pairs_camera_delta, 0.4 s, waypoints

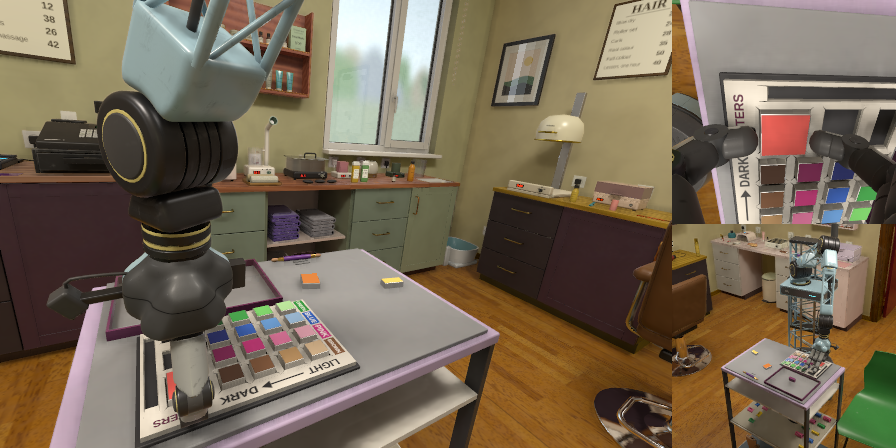R -178 184 379, -13 92 38, -49 -39 78, 44, tips 0 -35 157, 30 120 161, 0 33 160, -30 121 161. Base. Camera 329, 8 -96 -28

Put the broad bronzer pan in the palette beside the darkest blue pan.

position x=+2 y=-8 z=+0 grip=+1 thumb thumb_x=+0 thumb_y=-1 thumb_z=+0 index index_x=+0 index_y=+2 index_z=-2 middle middle_x=+0 middle_y=+0 middle_z=+0 ring ring_x=+0 ring_y=+4 ring_z=-3 | base forward=+0 left=+0 turn_left=+0.0
